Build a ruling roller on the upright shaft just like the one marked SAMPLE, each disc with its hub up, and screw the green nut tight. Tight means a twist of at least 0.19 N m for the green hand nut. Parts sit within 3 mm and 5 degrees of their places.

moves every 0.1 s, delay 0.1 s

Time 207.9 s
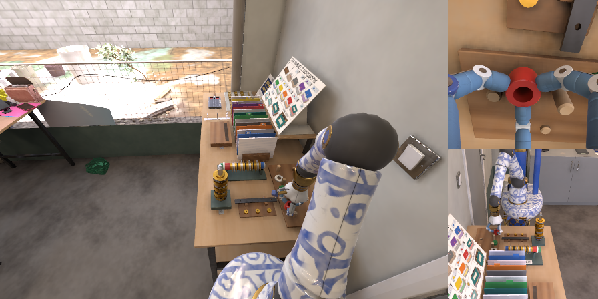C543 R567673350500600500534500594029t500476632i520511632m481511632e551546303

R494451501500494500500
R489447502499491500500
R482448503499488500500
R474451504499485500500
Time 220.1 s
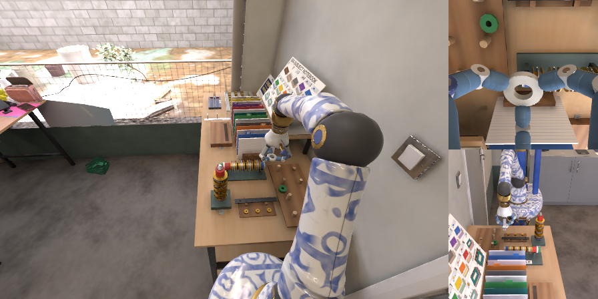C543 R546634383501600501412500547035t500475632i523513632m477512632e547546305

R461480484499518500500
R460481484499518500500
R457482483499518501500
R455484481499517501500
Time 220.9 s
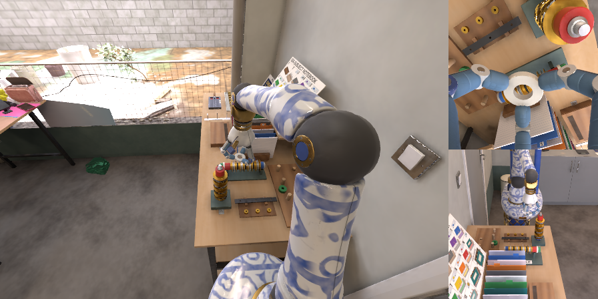C543 R510621368501600500444500583035t500475632i523513632m477512632e533538292

R464503486499502501500i487494494m514494493
R475503490
R488502494
R496501498
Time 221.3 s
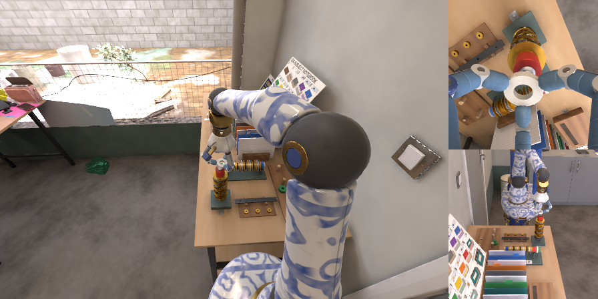C543 R495622361500600500447500585035t500475632i523513632m478513632e529538290

hold
hold
hold
R501501501
R501504501
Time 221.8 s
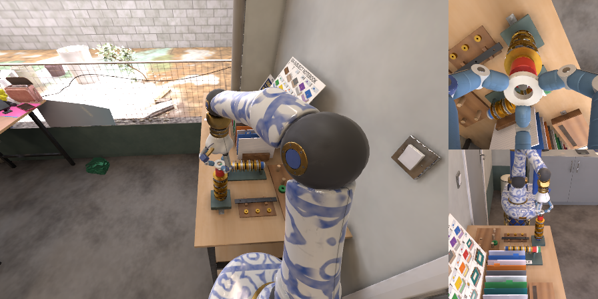C543 R493622361500600500447500585035t500475632i523513632m478513632e529538290

R501505500
R500505500
R500506500
R500506500
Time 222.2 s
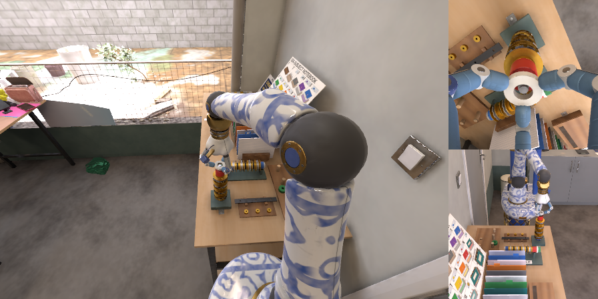C543 R494624361500600500447500585035t500475632i523513632m478513632e529538291

R500506500
R500505500
R500506500
hold
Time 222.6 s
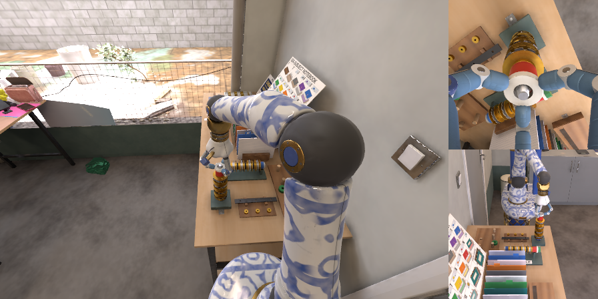C543 R494627361500600500447500585035t500475632i523513632m478513632e529539292

hold
Ri486495493m514495492
hold
Rt500507496i488495494m513495493
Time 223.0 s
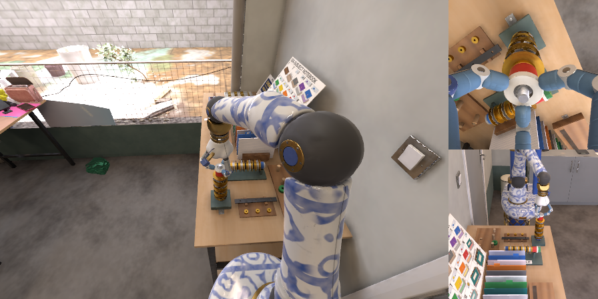C543 R494627361500600500447500585035t500475632i522513632m478513632e529539292

Rt500503499i494498498m506497498
Rt500499500i500499500m500499500
Ri501500500m499500500
Rt500498500i501500500m499501500
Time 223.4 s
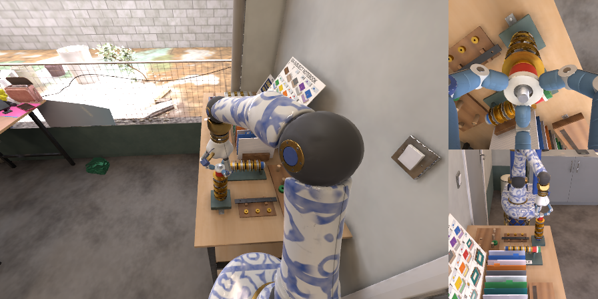C543 R494627361500600500447500585037t500474632i523513633m477513633e529539292

Rt500498500i502501500m498501500
Rt500496500i503502500m497502500
Ri503502499m497502499
Rm498501500
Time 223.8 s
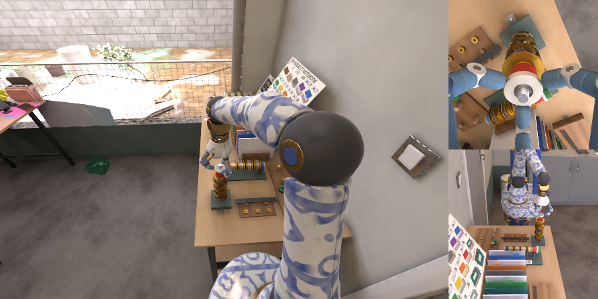C543 R494627361500600500447500585043t500470632i526515633m474514633e529539292

Ri501501500m499501500
Rt500499500
R500492499
R501481499
R511476501500504500500
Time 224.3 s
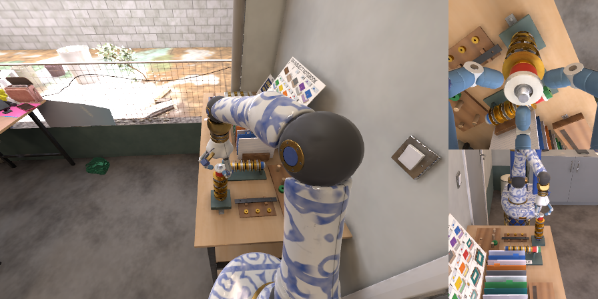C543 R494626361500600500447500585047t500469632i527516632m473515632e529539292

R527479504500509500500
R541492507500514500500
R549505509500517500500
R552514509500518500500
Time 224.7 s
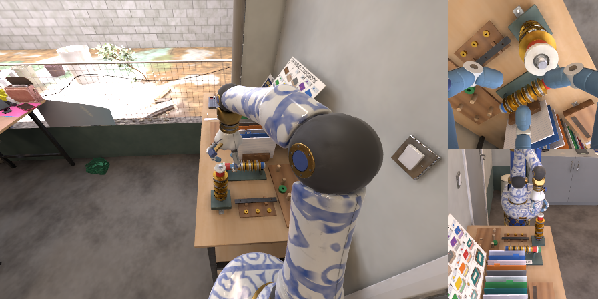C543 R503619362500600500457500590047t500468632i528516632m473516632e531537288

R553516509500518499500
R553515509500518499500
R552515509500518500500
R552515509500518500500
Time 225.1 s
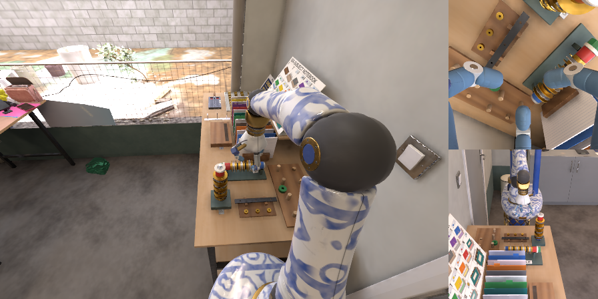C543 R525625366500600500482500598047t500468632i527516632m473516632e535538289

R552516509500518499500
R552517509500518499500
R551519509500517499500
R546526508500516499500
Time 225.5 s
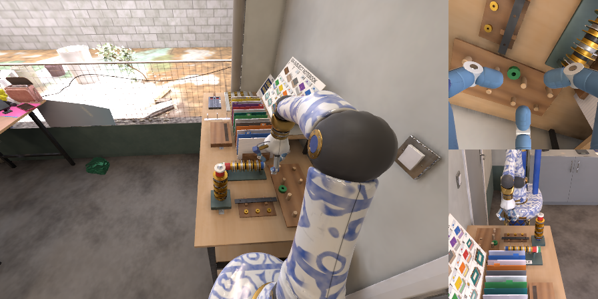C543 R547632370499600500508500600047t500468632i527516632m473516632e541540295

R540534507501514499500
R531543505501511500500e517514520
R521549503501507500500e516516521
R511553502500504499500
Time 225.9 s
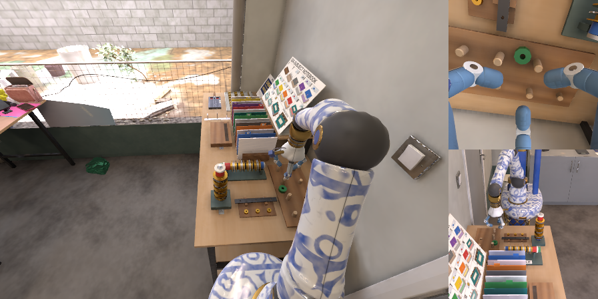C543 R563645373499600500528500596047t500468632i527516632m473516632e547545303

R503553501
R499545500
R499534499
R499519499
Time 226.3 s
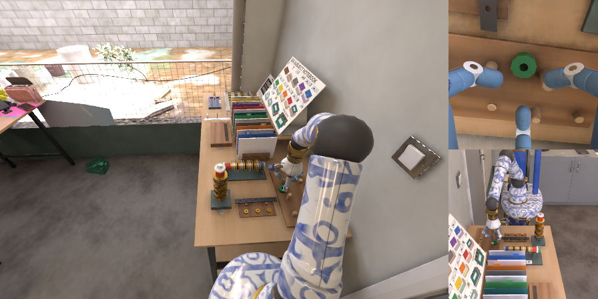C543 R567667374500600499532501595047t500468632i527516632m473516632e551553313

R499507500
R499501500
hold
hold
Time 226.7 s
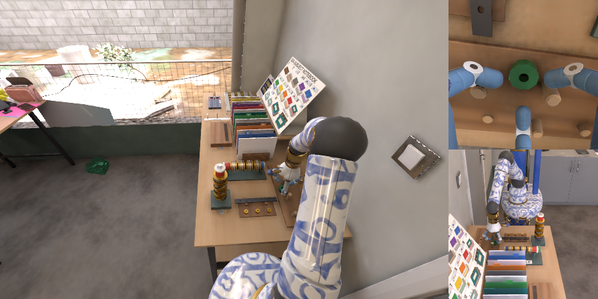C543 R566672374500600500531500595047t500468632i527516632m473516632e552555315

hold
R499507499
R498515499
R498518500
R499515500
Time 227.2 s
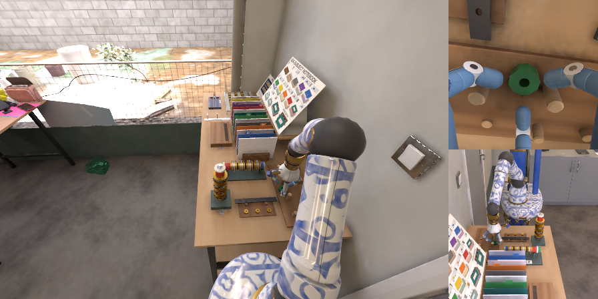C543 R566675374500600500531500595047t500468632i527516632m473516632e552556316

R500509500
hold
R500500500
hold
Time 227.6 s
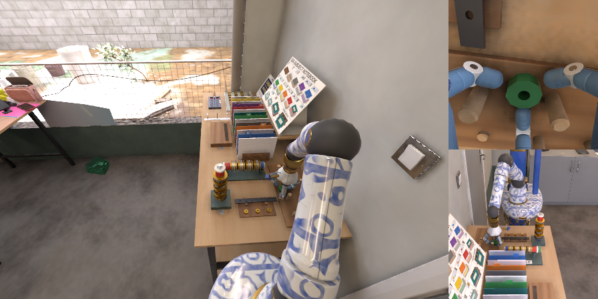C543 R566679374500600500531500595047t500468632i527516632m473516632e552558318

Rt500502500i498499500m502499500
Rt500508500i493496500m507496500
Rt500511500i490494500m510495500
Rt500506500i496497500m504498500
Rt500501500i501500500m500501500
